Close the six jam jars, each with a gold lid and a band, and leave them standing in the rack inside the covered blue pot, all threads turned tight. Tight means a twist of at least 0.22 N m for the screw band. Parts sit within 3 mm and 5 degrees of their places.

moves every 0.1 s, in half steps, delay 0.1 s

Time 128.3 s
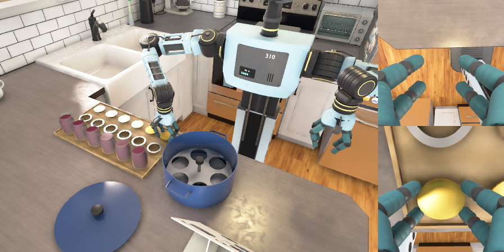C540 R475682455500600500413500550044t519470631i519530631m481530631r481470631e457608527 L611634392500600500414500552038t518527631i519473631m481473631r481527631e682594415

R480438465
R469428442
R459422427 L500500502
R453420416
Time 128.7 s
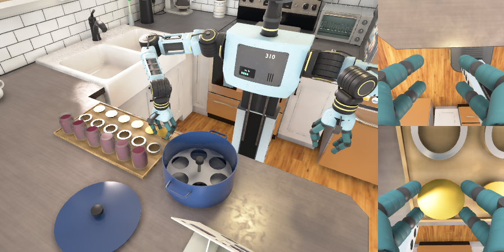C540 R471671448500600500413500550044t519470631i519530631m481530631r481470631e456608521 L611634392500600500414500551038t518527631i519473631m481473631r481527631e682594415

R450420410e494494418
R449430405e498494407
R447440401
R446454399
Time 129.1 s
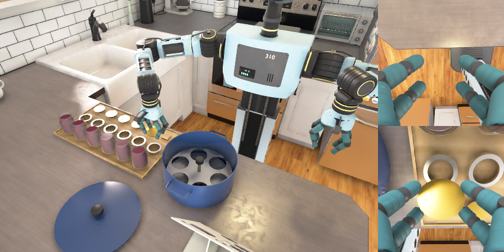C540 R463659433501600500413501550044t519470631i519530631m481530631r481470631e455608507 L611634392500600500414500551038t518527631i519473631m481473631r481527631e682595415

R447466403
R455476420
R467484442
R481492467
